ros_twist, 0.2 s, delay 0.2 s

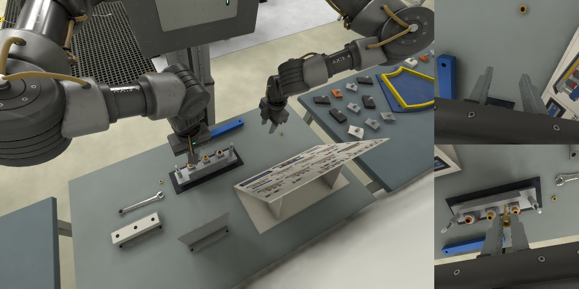R 365 -128 195, 0 0 -100, 8 -100 0, 13. L 301 198 111, 0 0 -100, 99 11 0, 42. Base. Camera 675 -163 741, -50 19 -85, 37 93 -1

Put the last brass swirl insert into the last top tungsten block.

right_twist: {linear: {x: -0.056, y: 0.162, z: -0.054}, angular: {x: 0.00, y: 0.00, z: 0.00}}
right_gripper: {position: 0.000}
left_twist: {linear: {x: 0.000, y: 0.000, z: 0.000}, angular: {x: 0.00, y: 0.00, z: 0.00}}
left_gripper: {position: 0.042}
cmd_vel: {linear: {x: 0.000, y: 0.000}, angular: {z: 0.00}}
